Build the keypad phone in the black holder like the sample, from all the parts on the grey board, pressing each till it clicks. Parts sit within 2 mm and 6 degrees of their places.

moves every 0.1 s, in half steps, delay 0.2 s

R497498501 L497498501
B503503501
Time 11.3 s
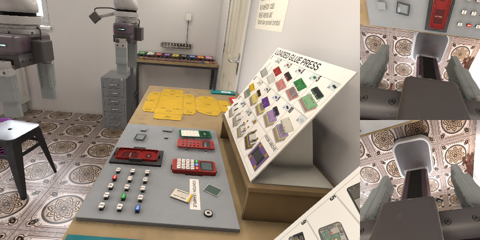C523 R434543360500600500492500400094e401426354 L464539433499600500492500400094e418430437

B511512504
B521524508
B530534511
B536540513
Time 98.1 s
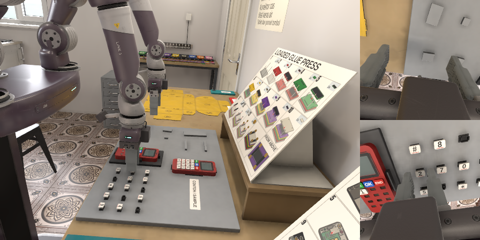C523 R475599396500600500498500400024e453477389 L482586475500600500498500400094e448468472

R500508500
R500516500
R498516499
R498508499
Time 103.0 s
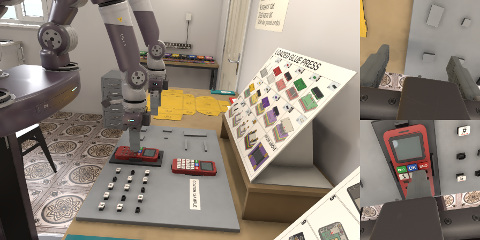C523 R472594407500600500498500400000e447473396 L482586475500600500498500400094e448468472

R478498391
R478500391
R475504394
R477508402
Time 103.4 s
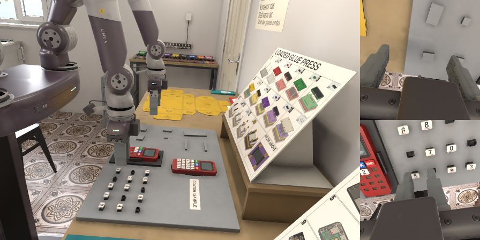C523 R468593387500600501498501400024e447470381 L482586475500600500498500400094e448468472

R483524433
R493534468
R498526489
hold
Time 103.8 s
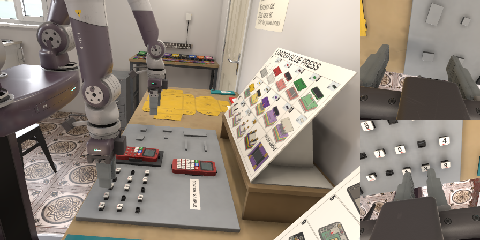C523 R465597370500600501498501400024e449473370 L482586475500600500498500400094e448468472

hold
hold
R498508499
R498516499
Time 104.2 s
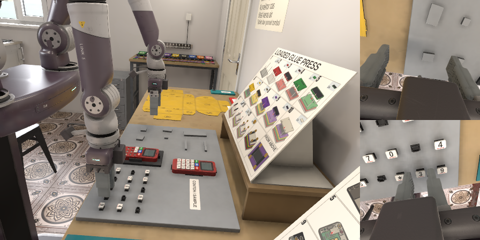C523 R465599369500600500498500400024e450474370 L482586475500600500498500400094e448468472

R498516499
R497508501
R497502501
hold
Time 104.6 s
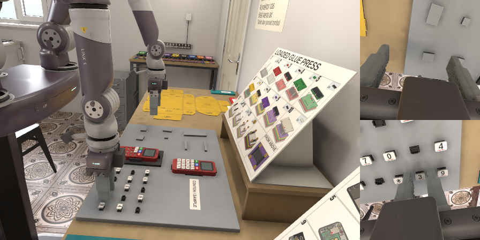C523 R465602369500600500498500400024e452477370 L482586475500600500498500400094e448468472

R498500499
R498500499500498500489
hold
hold
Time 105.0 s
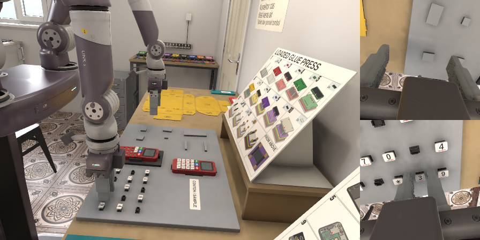C523 R465603369500600500498500400021e452477369 L482586475500600500498500400094e448468472

hold
R497486501500500500497
R499466502
R503454521
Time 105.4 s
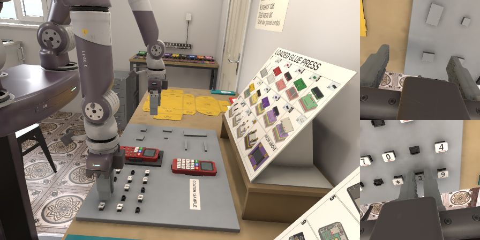C523 R465602369500600500499500400015e452476370 L482586475500600500498500400094e448468472

R510458553
R515470578500502500500
R518486594
R521498601
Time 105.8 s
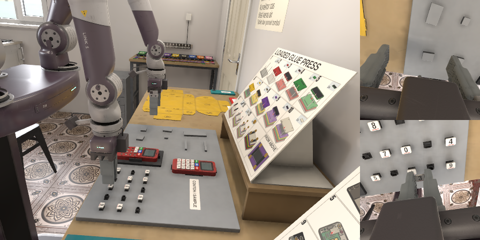C523 R467593378500600499498499400015e447470377 L482586475500600500498500400094e448468472

R521500601
R520500598
R519502597
R515508581
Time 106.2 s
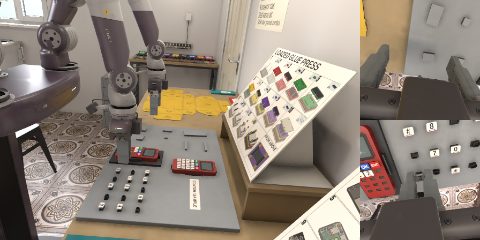C523 R472593402500600499498499400015e447472392 L482586475500600500498500400094e448468472

R509516554
R504518527
R500510510
hold
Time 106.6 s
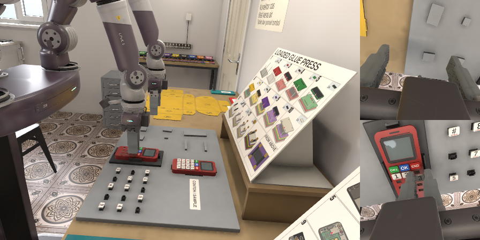C523 R474596413500600499498499400015e448476400 L482586475500600500498500400094e448468472

hold
hold
R499504497
R499508497
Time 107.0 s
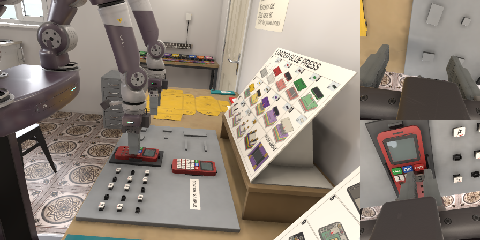C523 R474596413500600500498500400015e448476400 L482586475500600500498500400094e448468472

R498510499
R498506499500500500505
R498502499
hold
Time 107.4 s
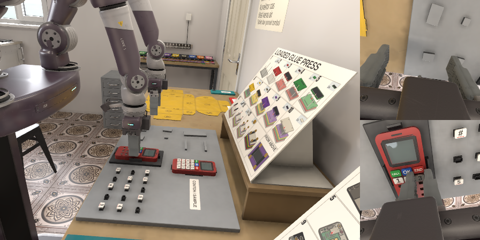C523 R474598413500600500498500400020e449477400 L482586475500600500498500400094e448468472

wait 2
R498494499
R498490499500500500480
hold
R498496499
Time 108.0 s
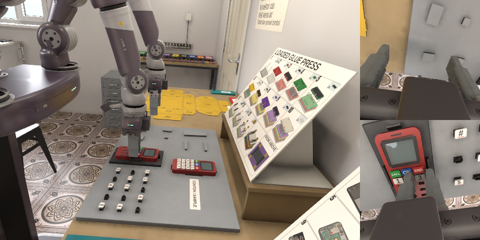C523 R474598413500600500498500400018e449477400 L482586475500600500498500400094e448468472

hold
R498500499
R498506499
R498514499
R498516499
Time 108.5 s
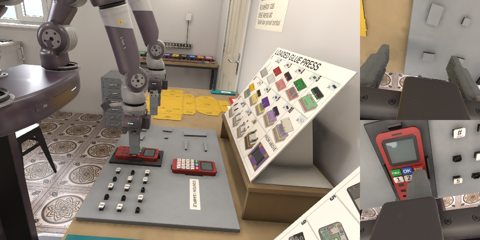C523 R474597412500600500498500400000e449477400 L482586475500600500498500400094e448468472

R498520499
hold
R498520499
hold
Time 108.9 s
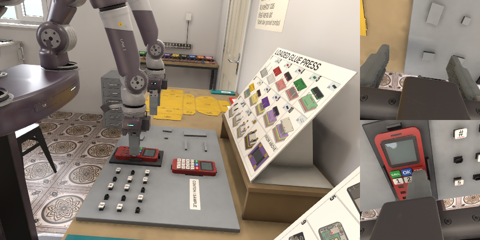C523 R474598413501600500498500400000e450478400 L481586475500600500498500400094e448468472

hold
R498500496
R498480489
R499470458
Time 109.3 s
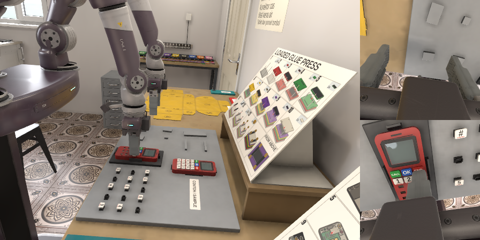C523 R474598413501600500498500400000e449478400 L481586475500600500498500400094e448468472

R497470426501500498524
R496482406
R498494400
R501498399
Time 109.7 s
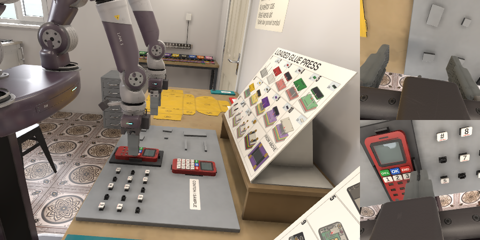C523 R474593402501600501498501400024e448472390 L482586475500600500498500400094e448468472

R501498399
R499498398
R498500400497500501500
R499506402
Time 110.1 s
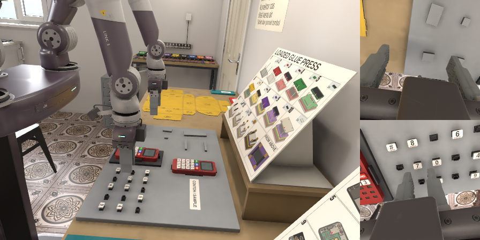C523 R475593381500600501498501400024e449471376 L482586475500600500498500400094e448468472

R499514412
R498524443
R498532474
R499522494
